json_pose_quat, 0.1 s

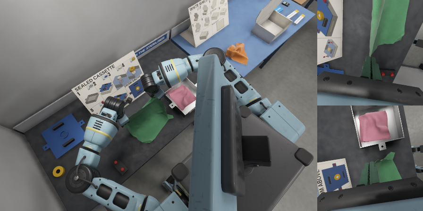R 478 -107 184, -1 -34 -94, -100 -1 1, 2. L 477 160 182, -1 1 -100, -100 1 1, 2. Base. Camera 114 231 1089, 31 -29 -91, -65 -76 2
{"right": {"position": [0.478, -0.107, 0.184], "rotation": [0.127, 0.700, -0.693, 0.118], "gripper": 0.002}, "left": {"position": [0.477, 0.160, 0.182], "rotation": [0.000, 0.702, -0.712, -0.005], "gripper": 0.002}, "base": [0.000, 0.000, 0.000]}

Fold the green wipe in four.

{"right": {"position": [0.508, -0.108, 0.156], "rotation": [0.121, 0.703, -0.690, 0.121], "gripper": 0.000}, "left": {"position": [0.507, 0.161, 0.155], "rotation": [-0.002, 0.702, -0.712, -0.003]}}
